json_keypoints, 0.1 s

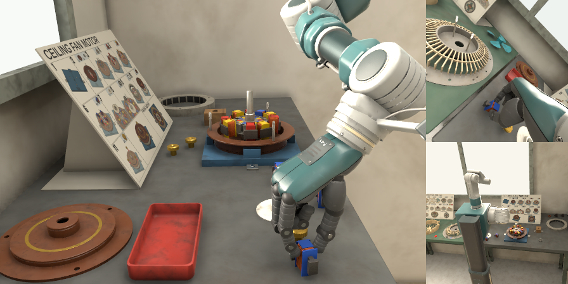R 405 263 38, 0 0 -100, 96 26 0, 7, tips 15 31 124, 15 62 126, 7 43 74, -10 41 66, -22 40 59. Base. Camera 488 688 332, 6 -94 -34, -100 -5 -4
{"arm": {"points": [404.8, 262.8, 157.7, 391.8, 259.1, 37.7, 417.8, 266.3, 37.7], "thumb": [15.2, 30.7, 124.5], "index": [15.3, 61.9, 125.7], "middle": [6.7, 43.3, 74.1], "ring": [-10.1, 40.6, 66.2], "little": [-21.8, 39.5, 59.1]}, "base": [0.0, 0.0, 0.000]}

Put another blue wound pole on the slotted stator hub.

{"arm": {"points": [404.4, 262.8, 157.7, 394.7, 260.1, 37.7, 414.0, 265.4, 37.7], "thumb": [15.2, 34.2, 124.3], "index": [16.3, 56.9, 124.7], "middle": [6.6, 43.4, 74.3], "ring": [-10.1, 40.7, 66.4], "little": [-21.5, 39.5, 58.4]}, "base": [0.0, -0.1, 0.000]}
